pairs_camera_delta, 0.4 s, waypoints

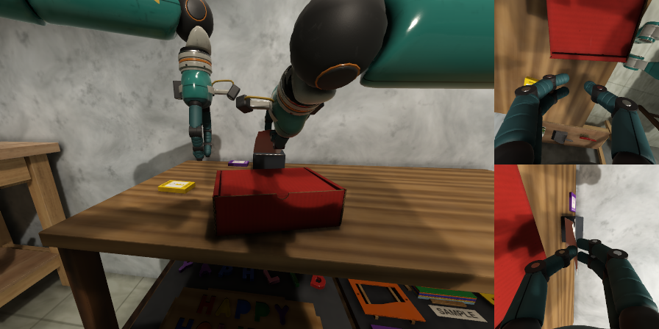R 59 -75 377, -6 13 99, -3 -99 13, 0, tips 0 -7 144, 12 7 146, -12 6 146. L -96 -28 351, 0 98 21, 13 21 -97, 22, tips 0 20 146, 12 -19 147, -12 -19 147. Base. Head 3 14. Camera 194, 0 -97 -25

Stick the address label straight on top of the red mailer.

R: position x=-6 y=+20 z=-65 rotation rx=+0.0 ry=-3.7 rz=-0.9 thumb thumb_x=+0 thumb_y=+7 thumb_z=-3 index index_x=+0 index_y=-6 index_z=-2 middle middle_x=+0 middle_y=-6 middle_z=-3 | L: position x=+34 y=-4 z=+13 rotation rx=+0.2 ry=-0.2 rz=-0.1 grip=-1 thumb thumb_x=+0 thumb_y=+0 thumb_z=+0 index index_x=+0 index_y=+0 index_z=+0 middle middle_x=+0 middle_y=+0 middle_z=+0 | base forward=+0 left=+0 turn_left=+0.0
